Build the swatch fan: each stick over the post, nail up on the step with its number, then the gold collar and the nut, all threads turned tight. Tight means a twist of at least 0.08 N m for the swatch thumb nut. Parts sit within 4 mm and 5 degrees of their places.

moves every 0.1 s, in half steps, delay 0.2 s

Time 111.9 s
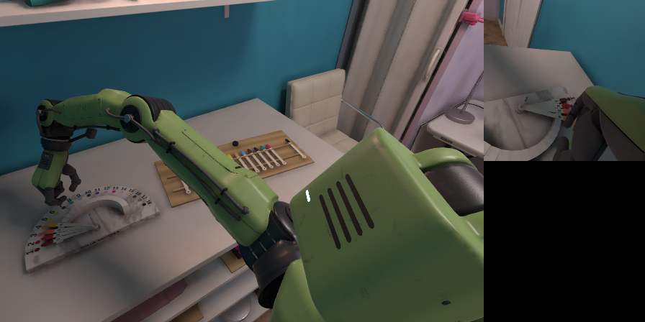C540 R391645378505599511463512408007t517531606i518561608m506543574r490540565e459578371

R492502535495538503500
R492500535493536503500
R492500535493536503500
R492500535493536503500
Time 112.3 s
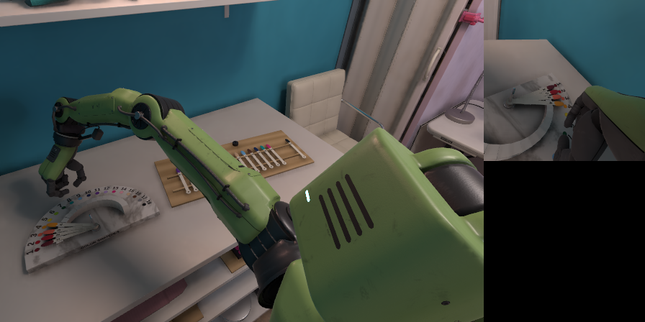C540 R389646385506600505439508421006t517532606i518562607m506543574r490540566e462580375

R490500534493536503500
R490504534493536503500
R491504536494536501500
R491506537494538501500
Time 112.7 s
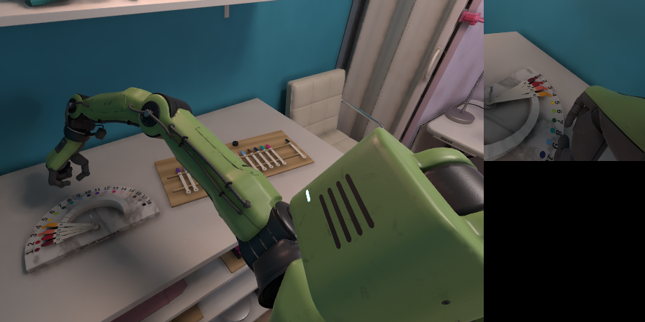C540 R387646391504600499422503438006t517532606i518562607m506543575r490540566e464581378

R491508533493534503500
R494506520496522502500
hold
hold
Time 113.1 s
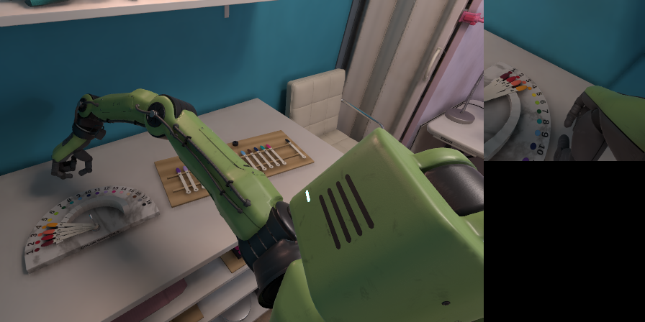C540 R385648399502600492407498462006t517532606i518562607m506543575r490540566e467584381

hold
hold
B496500500
B488500500
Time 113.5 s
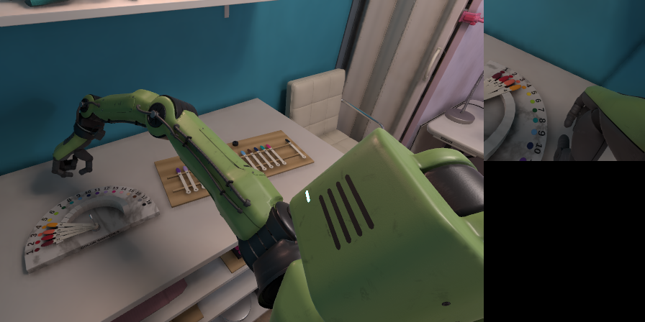C540 R385648399502600492407499464006t517532606i518562607m506543575r490540566e466584380

B479500500
B470500500
B462500499
B455500499
